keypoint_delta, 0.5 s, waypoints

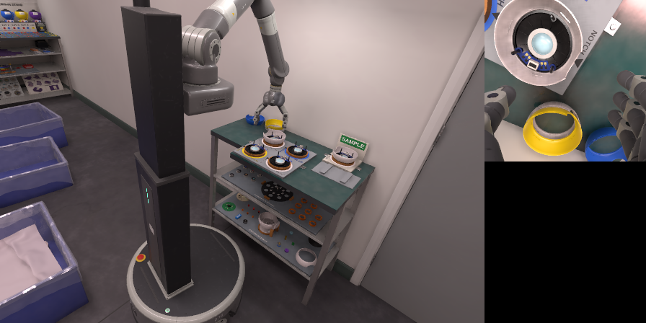R 206 576 1355, 0 100 0, -97 0 26, 131, tips 0 -78 176, 30 75 178, 0 76 178, -30 75 178. Base. Camera 674, 5 53 85, 100 -9 0

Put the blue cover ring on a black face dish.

R437516692492500474511501528t500500500i500500500m500499500r500500500 B500500500
